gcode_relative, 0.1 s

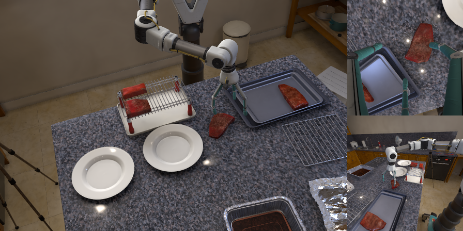R 640 61 103, 17 7 -98, -80 -57 -18, 141, tips 0 -75 200, 68 39 200, -66 38 200. Base. Camera 1710 -300 1258, -68 6 -73, 16 98 -7

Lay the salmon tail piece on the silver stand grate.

G91 G1 X-2.4 Y-12.2 Z5.9 A0.1 B-2.8 C0.9 S124.7
M100 (thumb) 0.0 -3.0 -0.1
M100 (index) -3.6 -2.4 0.1
M100 (middle) 3.2 -0.9 0.0
